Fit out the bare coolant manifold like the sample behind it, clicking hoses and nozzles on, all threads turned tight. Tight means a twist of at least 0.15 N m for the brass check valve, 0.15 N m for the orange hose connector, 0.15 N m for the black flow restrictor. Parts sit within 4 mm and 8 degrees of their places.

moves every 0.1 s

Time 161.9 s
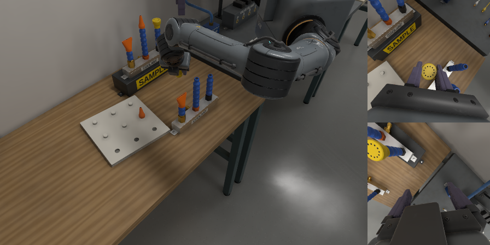C548 R497643540500600500489500599094e549557594 L499658455514582556597501475035e543587361

L559487508500532499500
L552492504500528499500
L542498501500522499500
L527503499500514499500
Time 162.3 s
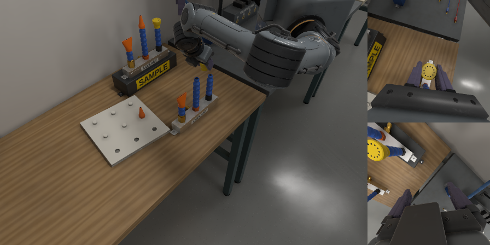C548 R497643540500600500489500599094e549557594 L522655457535582545579500438035e544583362

L514505499500507500500e499497504
L506505500500503500500e500497502
hold
L501501500500501500500
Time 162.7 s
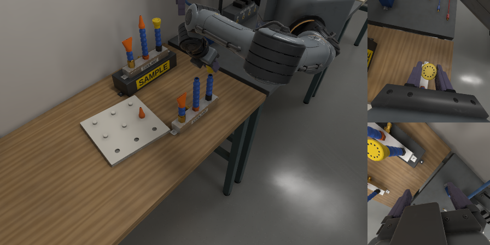C548 R497643540500600500489500599094e549557594 L526657456539582543574500433035e544582363

hold
hold
L500506500
L500512501501499499500
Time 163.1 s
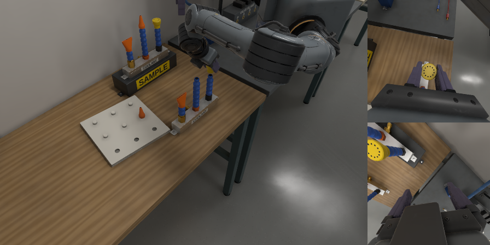C548 R497643540500600500489500599094e549557594 L526658456539582542574500432035e543582363

L500512501
L500510500
L500508500
L500506500
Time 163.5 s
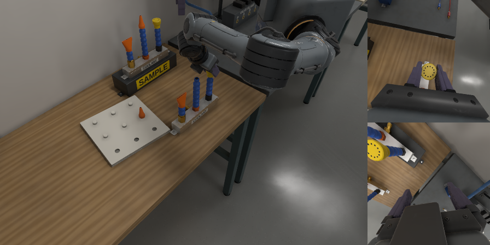C548 R497643540500600500489500599094e549557594 L526663457539581543574500433035e542585363

L500505500
L500507500
L500508500
L500509500
